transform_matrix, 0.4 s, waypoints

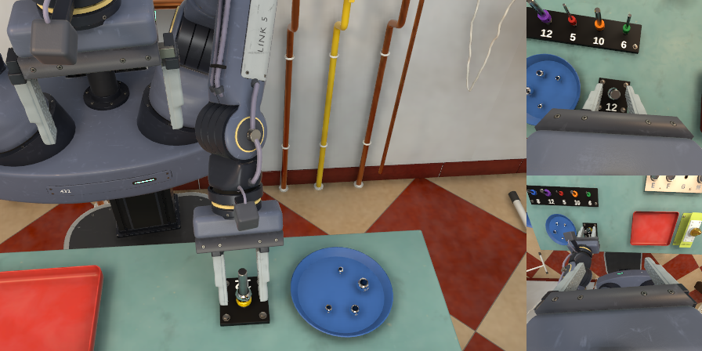R 439 80 330, 0 0 -100, 0 -100 0, 110. L 479 193 41, 50 -4 -87, -7 -100 0, 42. Camera 842 151 668, -67 13 -74, 19 98 0
right matrix: 1.000 -0.001 -0.002 0.439 -0.001 -1.000 -0.002 0.080 -0.002 0.002 -1.000 0.330; gripper: 0.110
left matrix: 0.866 -0.073 0.496 0.479 -0.062 -0.997 -0.038 0.193 0.497 0.002 -0.868 0.041; gripper: 0.042

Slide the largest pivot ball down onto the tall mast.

right matrix: 1.000 -0.001 -0.001 0.438 -0.001 -1.000 -0.002 0.080 -0.001 0.002 -1.000 0.331
left matrix: 0.864 -0.068 0.499 0.478 -0.059 -0.998 -0.034 0.193 0.500 0.000 -0.866 0.057
